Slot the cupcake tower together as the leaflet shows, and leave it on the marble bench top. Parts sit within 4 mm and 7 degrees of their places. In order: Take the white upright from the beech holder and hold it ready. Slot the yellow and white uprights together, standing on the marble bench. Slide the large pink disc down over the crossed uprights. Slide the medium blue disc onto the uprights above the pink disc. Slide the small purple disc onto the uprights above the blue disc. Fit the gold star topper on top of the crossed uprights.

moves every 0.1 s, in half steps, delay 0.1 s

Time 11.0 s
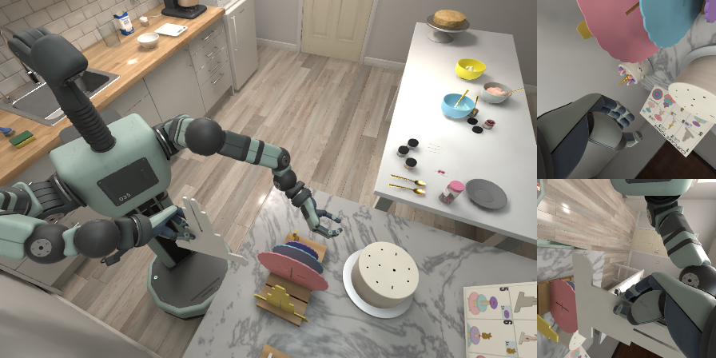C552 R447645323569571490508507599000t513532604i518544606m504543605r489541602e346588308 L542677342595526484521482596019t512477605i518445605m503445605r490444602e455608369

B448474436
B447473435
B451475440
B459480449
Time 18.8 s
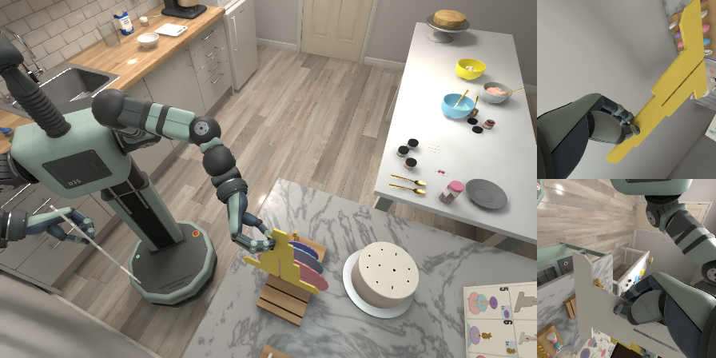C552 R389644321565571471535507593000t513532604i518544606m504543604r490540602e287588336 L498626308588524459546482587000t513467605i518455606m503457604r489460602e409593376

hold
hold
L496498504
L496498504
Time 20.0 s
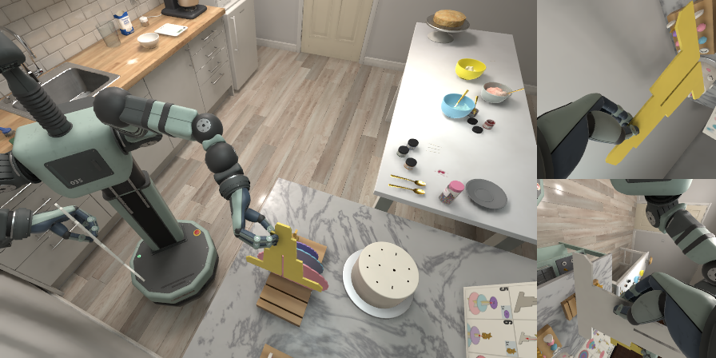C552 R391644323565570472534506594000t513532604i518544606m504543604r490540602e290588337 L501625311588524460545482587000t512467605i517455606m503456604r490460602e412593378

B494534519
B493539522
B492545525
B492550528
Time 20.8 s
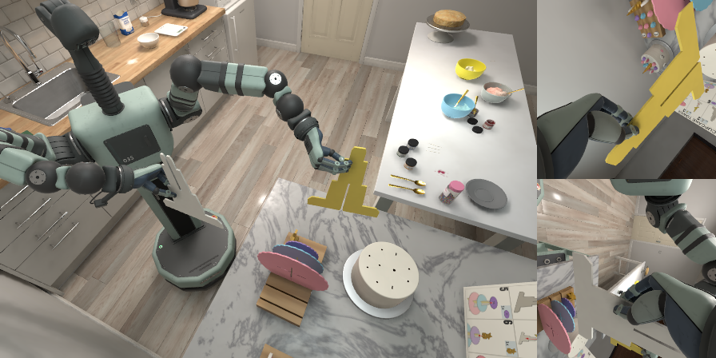C552 R437644357569570482519506598000t513532604i518544606m504543604r490540602e331588353 L547625361593524473531482593000t512467605i517455606m503456604r490460602e446593411

B488565536
B488565536
B488565536
B488564537
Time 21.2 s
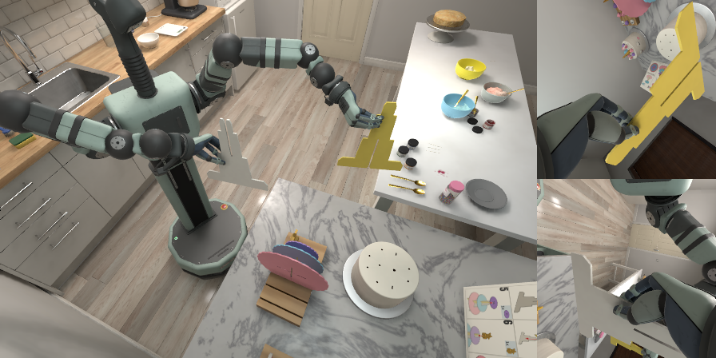C552 R466644385570571489509507599000t513532604i518544606m504543604r489540602e361588370 L575626401596524483521482596000t512467605i517455606m503456604r490460602e468593439

B489563536
B489561534
B490558532
B490554530
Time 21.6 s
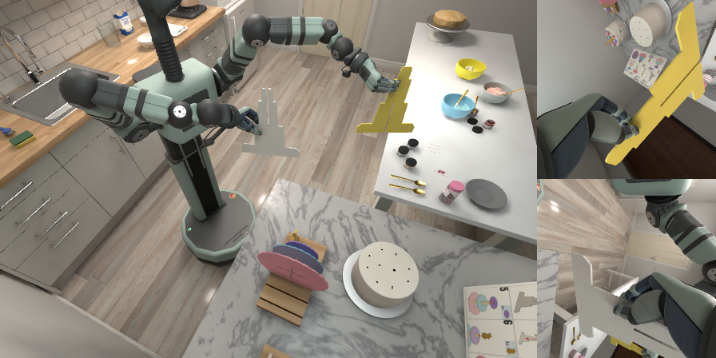C552 R491644415571571497498507600000t513532604i518544606m504543604r489540602e388588388 L598626442597524494511482598000t512467605i517455606m503456604r490460602e487593469

B492550528
B493545525
B494540522
Ri499489495r501497498 B494533519
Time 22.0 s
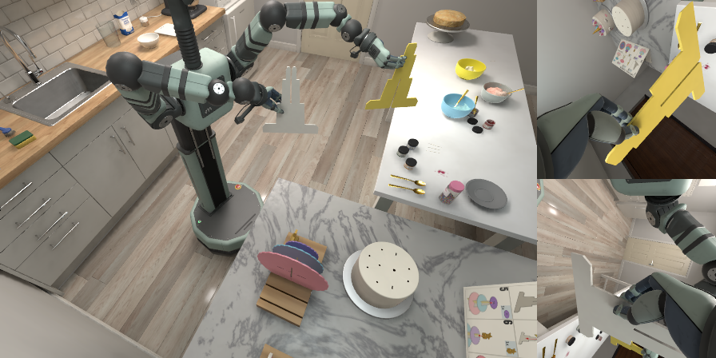C552 R508644439571571502490507599000t513532604i518544606m504543604r489540602e408588405 L612626475597524501503482598000t512467605i517455606m503456604r490460602e500593494

B495527515
B497520511
B498514507
B499507504
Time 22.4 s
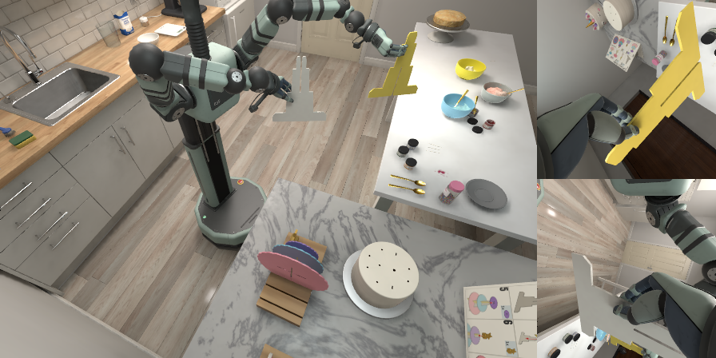C552 R515644453571571505486507599000t513531604i517544606m504543604r490540602e419588416 L618626493597524505499482598000t512467605i517455606m503456604r490460602e507593509

Lt499482492m501501500
hold
hold
Rt500517493m499498499r500498499
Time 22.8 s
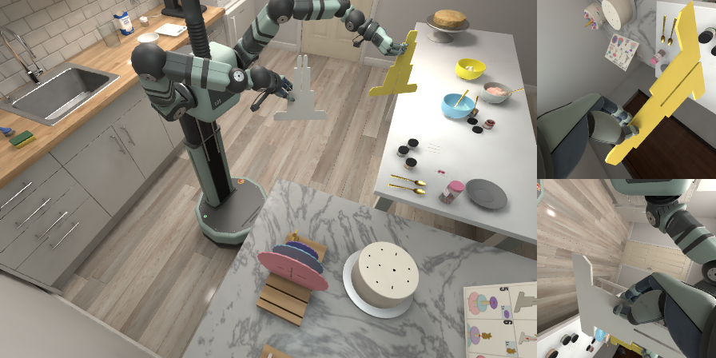C552 R516644453571570506486506599000t513531604i517544606m504543604r490540602e420588417 L619625494597524506499482598000t512467604i517455606m504456605r490460602e508593511

hold
hold
hold
Ri499488495m500499499
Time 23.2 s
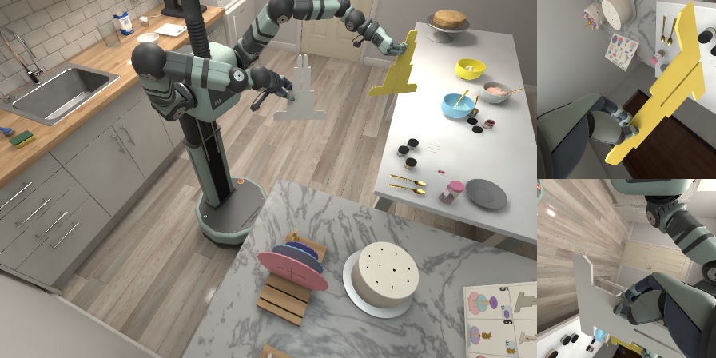C552 R516644454571571505486507599000t513532604i517544606m503543604r489540602e420588417 L619626494597524506499482598000t512467604i517455606m504456605r490460602e508593511

hold
hold
R496544478 L454502472500522500500
R494590454 L413508440500544500500
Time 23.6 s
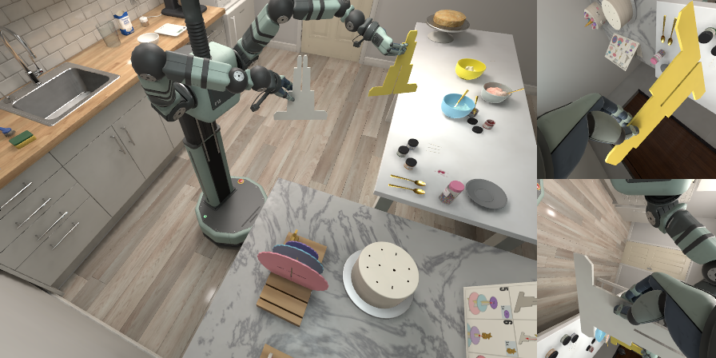C552 R516644453571570506486507599000t513532604i516544606m503543604r489540602e420588417 L618626494597524504500482598000t512467604i517455606m504456605r490460602e508593511

R491610442 L394508425500554500500
R490610440 L395508423500556500500
R492610444 L396510425500556500500e500486534
R494610445498500501500 L399510426500556500500e504480555
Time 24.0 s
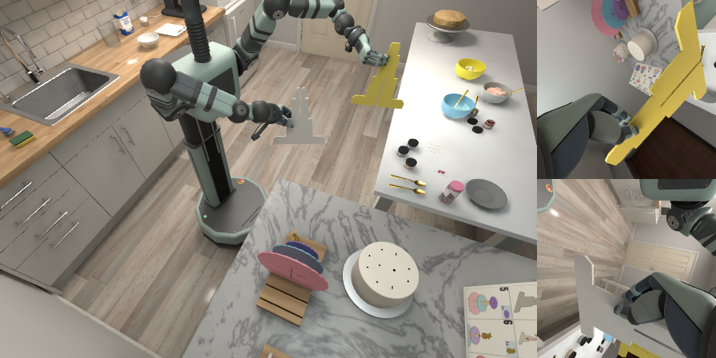C552 R515668441571570506486506599000t513532604i516544606m503543604r489540602e425595411 L597628477591524468537482591000t512467604i517455606m504456605r490460602e504590513

R495610447 L399506428500558500500e510482562
R493608448 L399506428500556500500e520492559
R492608446t499516494i500487495 L398508426500556500500e529504554
R493608442 L400508424500556500500e536514537
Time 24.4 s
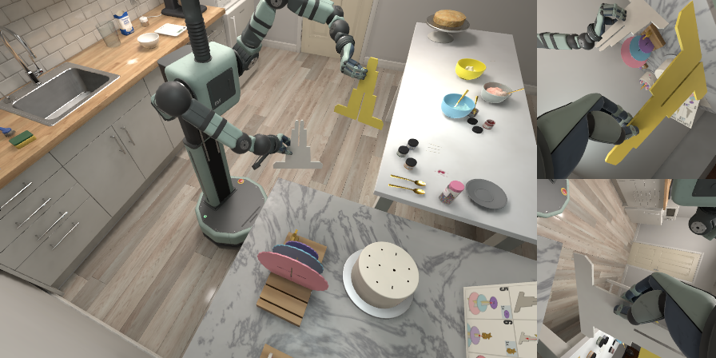C552 R514691429571571505486507599000t513532604i516544606m503543604r489540602e433606403 L575630460571524434570482569000t512467604i517455606m504456605r490460602e505586524

R494608443 L402508423500556500500e543524518
R494610443i501486494 L404510422500556500500e547532503
R494610445 L404510424500554500500e550540491
R493600450498500499500 L402510425500554500500e552548478
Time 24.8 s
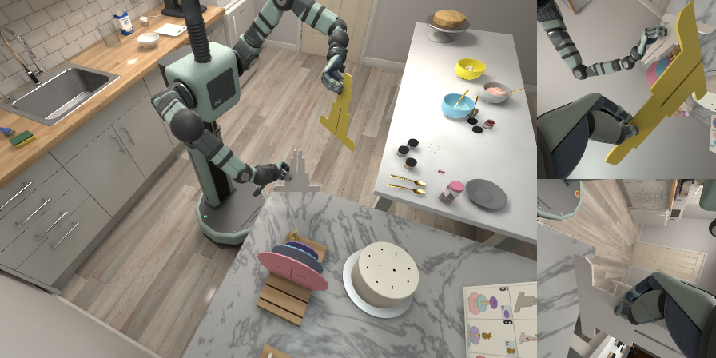C552 R514715417571571505486507599000t511532604i514544606m503543604r489540602e439624396 L554632442539524411592482535000t512467604i517455606m504456605r490460602e512590530

R493562469 L402510425500556500500e553558459
L402508423498556501500e552572443
L402508423498554501500i500513495m500503499r500503498e550588431
L407508428500550500500e542598418
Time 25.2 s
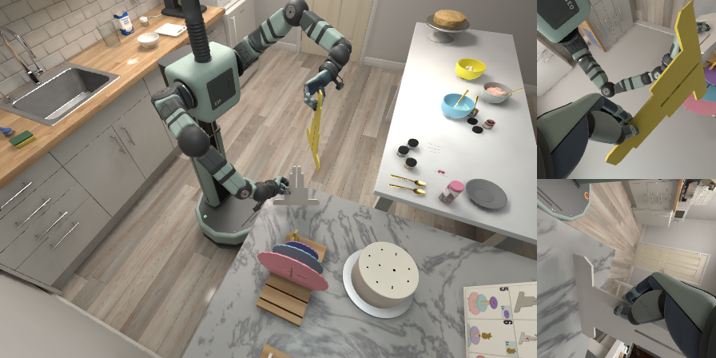C552 R513726411571570505486507599000t511532604i514543605m503543604r489540602e441636393 L533635424500524403598482496000t512467604i517455606m504456605r490460602e522601522

L443504455500532500500
L477500486
R499498504 L493496504498502501500
Rt500517493m501499500r501499500
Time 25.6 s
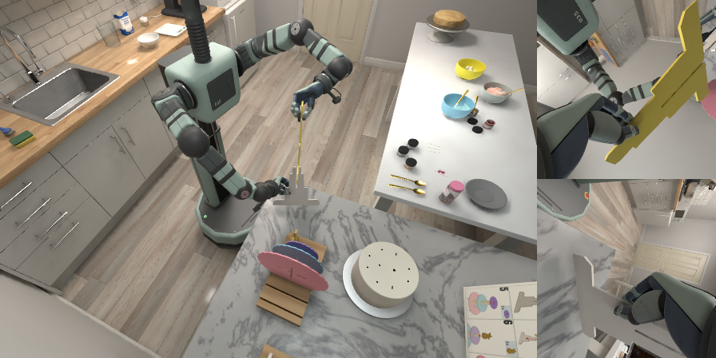C552 R513726411571570505486507599000t511532604i514543605m503543604r489540602e441636393 L523636416482525405596482477000t512467604i518455606m504456605r489459602e527613512

hold
hold
hold
R500500500t501517493m500497499 L499502502
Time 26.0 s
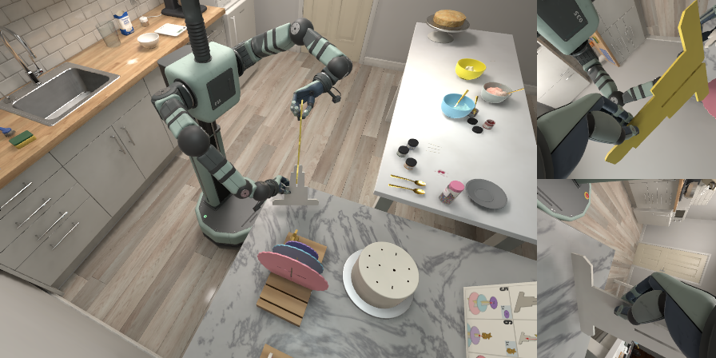C552 R513726411571570505486508599000t511532604i514543605m504544604r490542603e441636393 L523636416482524405596482477000t512467604i518455606m504456605r489459602e527613512

R502500499
R501498502
hold
hold
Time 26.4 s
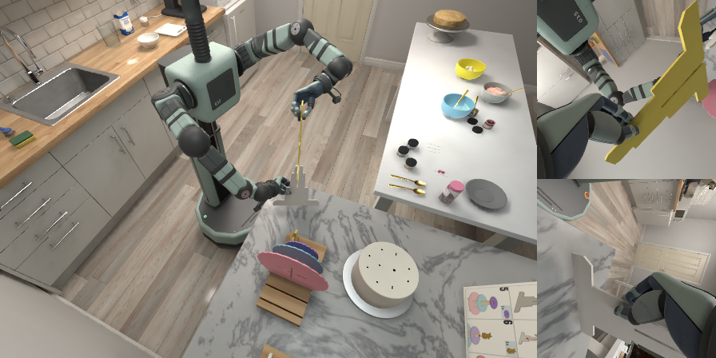C552 R514726411571570505486507599000t511532604i514543605m503543604r490541603e441636393 L523636416482524405596482477000t512467604i518455606m504456605r489459602e527614512

hold
R497502503502504499500 L499506502500498500500
R495508504504508499500 L499518502501494502500
R495522504504508499500 L497536503502494501500
R495534504504508499500 L497548503502494501500
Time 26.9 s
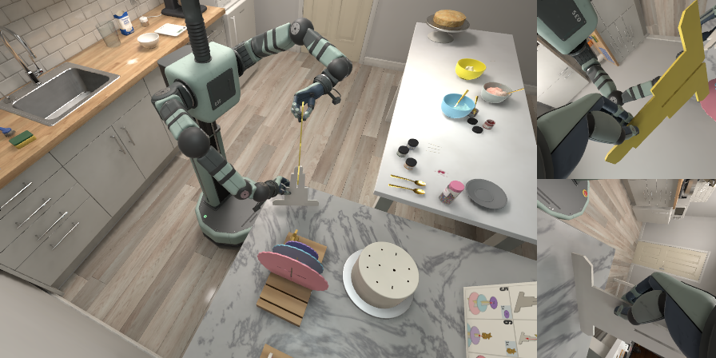C552 R513727411571570504489506599000t511532604i514543605m503543604r490541603e441637393 L523638416483524404596483479000t512467604i518455606m504456605r489459602e527613512

R497526503 L499536502
hold
hold
Rt503517493r500498499
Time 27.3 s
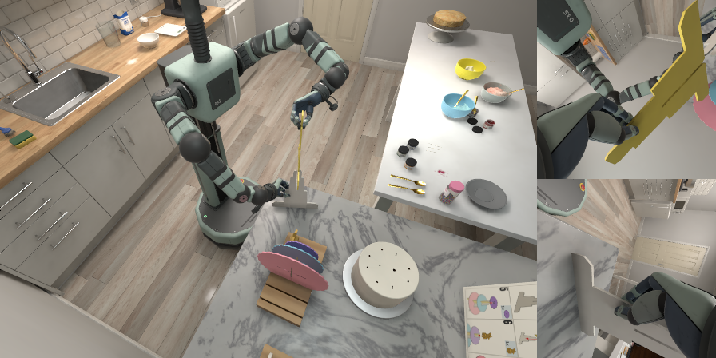C552 R513732412572569503492504600000t510532604i514543605m503543604r490541603e441641392 L523645416486525404597484481000t512467604i518455606m504456605r489459602e527612512

L499500502
hold
L498504501
L498512499
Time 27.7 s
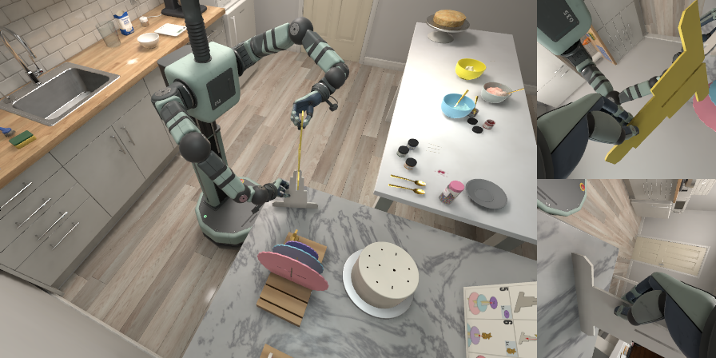C552 R513732412572569503492504600000t511532604i514543605m503543604r489541603e441641392 L523645416486525404597484481000t512467604i518455606m504456605r489459602e527613512

L498518499501502498500
L498520501t500483493m500503498r501503499
L499516502500500500500
hold
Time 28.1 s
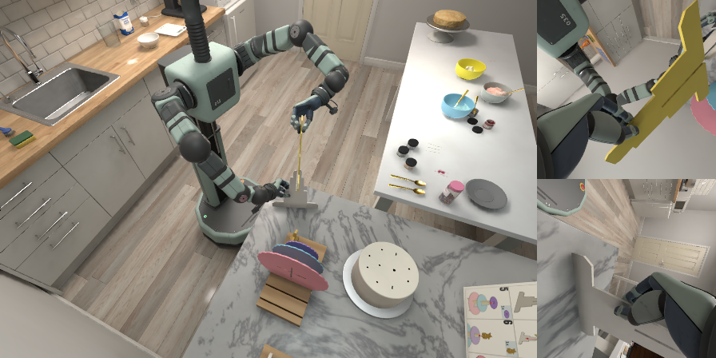C552 R513732412572569503492504600000t511532604i514543605m503543604r489541603e441641392 L523649415485526405597483480000t512467604i518455606m504456604r489459602e527614510

hold
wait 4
L497498505
Rt504517493
hold
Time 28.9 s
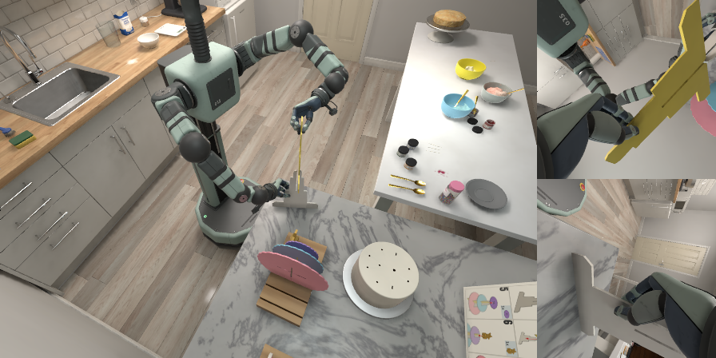C552 R513732412572569503492504600000t511532604i514543605m503543604r489541603e441641392 L523649416485526405597483481000t512467604i518455606m504456604r489459602e527614510

L499498502
hold
L498508501
L498520499499500502500
L498544501
